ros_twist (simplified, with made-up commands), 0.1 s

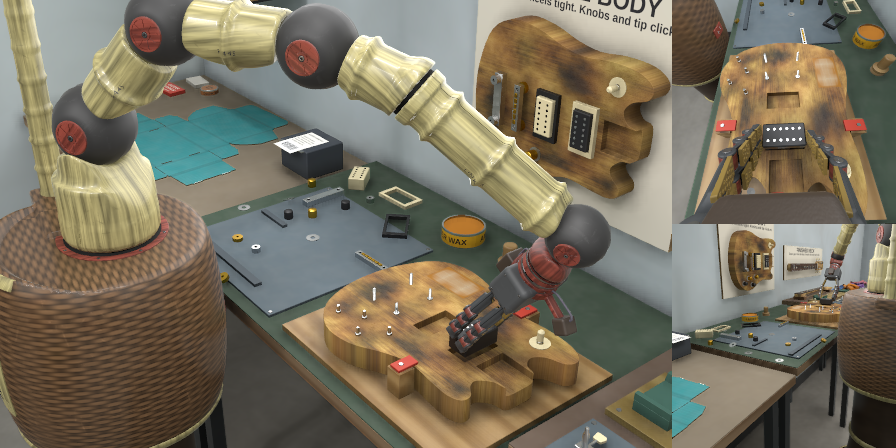R 499 -392 928, -9 56 -82, 99 16 -1, 69. Base. Camera -166 -1270 1695, 38 79 -47, 90 -44 -2

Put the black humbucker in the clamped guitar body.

twist: {linear: {x: 0.004, y: -0.006, z: -0.026}, angular: {x: 0.00, y: 0.00, z: 0.00}}
gripper: {position: 0.060}
cmd_vel: {linear: {x: 0.000, y: 0.000}, angular: {z: 0.00}}
